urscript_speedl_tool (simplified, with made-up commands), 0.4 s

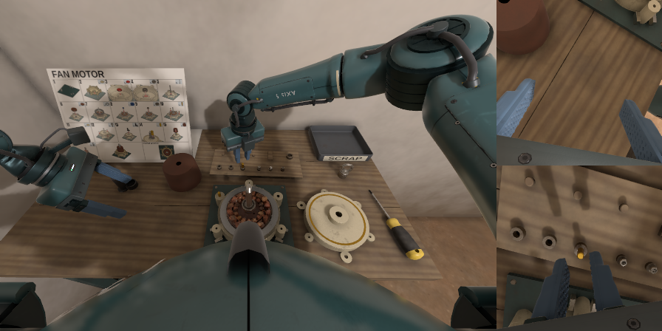R -19 419 404, -4 100 8, 90 0 43, 22. L -289 359 228, 49 86 14, 30 -2 -95, 88. Base. Head 0 49. Camera 491, 0 75 66, 100 0 0

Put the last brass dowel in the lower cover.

right: speedl(in_tool([0.001, 0.000, 0.014, 0.00, 0.00, 0.00]), a=5)
right: rq_move(203)
left: speedl(in_tool([0.000, 0.000, 0.000, 0.00, 0.00, 0.00]), a=5)
left: rq_move(52)
set_base([0.000, 0.000, 0.000])
set_head([0.00, 0.00])
